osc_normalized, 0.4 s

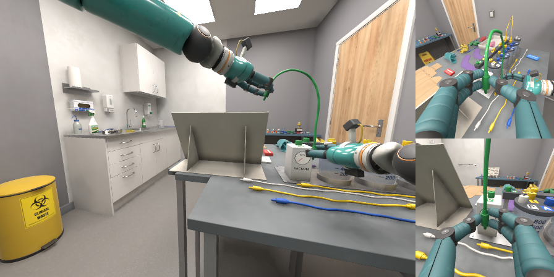R 697 -202 139, 97 21 -14, 22 -97 7, 8, tips 0 -13 145, 12 13 146, -12 13 146. L 671 -42 327, 58 -74 -35, -81 -56 -16, 7, tips 0 15 144, 12 -9 146, -12 -10 146. Base. Camera 198 22 240, 96 24 -14, 24 -97 0

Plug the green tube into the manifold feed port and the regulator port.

[0.222, 0.056, 0.281, 0.038, 0.008, -0.033, 1.00, 0.000, 0.000, 0.000, 0.000, 0.000, 0.000, 0.000, 0.000, 0.000, -0.124, -0.053, -0.202, -0.375, -0.119, 0.242, 1.00, 0.000, 0.000, 0.000, 0.000, 0.000, 0.000, 0.000, 0.000, 0.000, 0.000, 0.000, 0.000]
